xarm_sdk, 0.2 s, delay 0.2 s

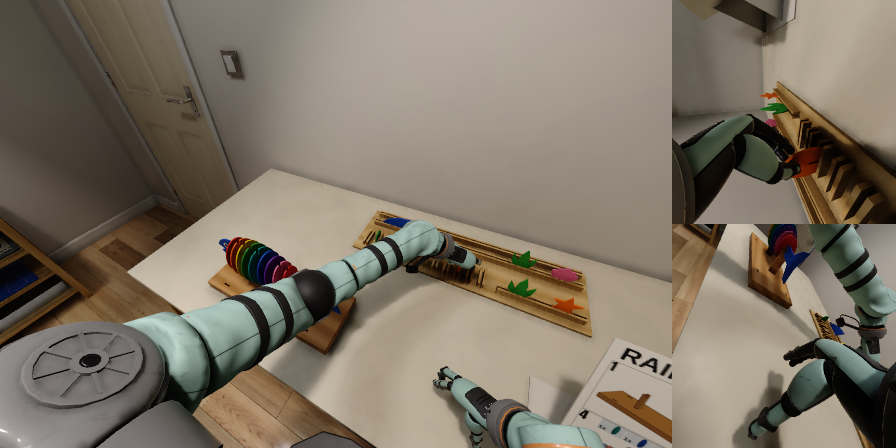R 320 -57 823, 0 0 -100, 64 77 0, 81, tips 13 -11 103, 18 88 105, 3 89 106. L 667 -2 831, 67 -6 -74, 5 100 -4, 11, tips 13 -28 105, 18 -51 105, 4 -51 105. Base. Head 30 37. Camera 125 43 1394, 62 40 -67, 50 -87 -5
right.set_servo_cartesian([319.9, -56.9, 823.3, -180.0, 0.1, 140.3])
right.set_gripper_position(850)
right.move_thumb(12.7, -10.7, 103.2)
right.move_index(17.9, 88.1, 104.6)
right.move_middle(3.0, 89.2, 105.7)
left.set_servo_cartesian([667.1, -1.6, 831.3, -176.6, 41.8, 179.7])
left.set_gripper_position(113)
left.move_thumb(12.7, -27.6, 104.6)
left.move_index(18.2, -50.6, 105.0)
left.move_middle(3.7, -51.3, 105.4)
base.move(0.0, 0.0, 0.0)
head.move(30.0, 37.1)

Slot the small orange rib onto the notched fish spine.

right.set_servo_cartesian([320.0, -56.9, 823.3, -180.0, 0.1, 140.3])
right.move_thumb(12.6, -10.6, 102.7)
right.move_index(17.9, 89.1, 104.5)
right.move_middle(3.1, 88.5, 105.6)
left.set_servo_cartesian([666.4, -0.3, 831.2, -176.6, 41.8, 179.6])
left.set_gripper_position(104)
left.move_thumb(12.7, -29.2, 104.6)
left.move_index(18.2, -49.6, 105.0)
left.move_middle(3.7, -49.8, 105.4)
base.move(-0.1, 0.1, 0.0)
